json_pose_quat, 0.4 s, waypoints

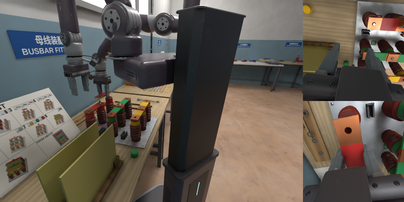R 440 179 1037, 0 0 -100, -75 -66 0, 40. L 270 326 1137, 1 1 -100, 56 -83 0, 56. Base. Camera -429 407 1351, 76 -52 -39, -56 -83 1
{"right": {"position": [0.440, 0.179, 1.037], "rotation": [0.001, 0.911, -0.412, -0.001], "gripper": 0.040}, "left": {"position": [0.270, 0.326, 1.137], "rotation": [0.003, -0.957, -0.290, -0.006], "gripper": 0.056}, "base": [0.000, 0.000, 0.000]}

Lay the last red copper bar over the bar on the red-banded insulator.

{"right": {"position": [0.442, 0.179, 1.031], "gripper": 0.034}, "left": {"position": [0.271, 0.327, 1.136]}}
